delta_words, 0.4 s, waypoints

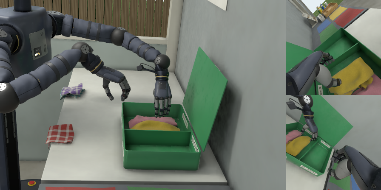R -56 540 1233, 17 98 1, 98 -17 8, 26, tips 15 26 124, 21 67 125, 4 67 125, -12 67 122, -28 69 109. L 119 686 1443, -1 100 7, -8 -7 99, 64, tips 15 -8 125, 21 -87 126, 4 -87 125, -12 -86 122, -27 -89 109. Base. Camera 832, 3 39 92, 100 -8 0

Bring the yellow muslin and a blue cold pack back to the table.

R right 0 close 1t500500500i500500500m500499500r500500500l500500500 L right 1 down 35 away 4 tipnear 2 open 3t500502500i500499500m500499500r500498500l500501501 B500500500
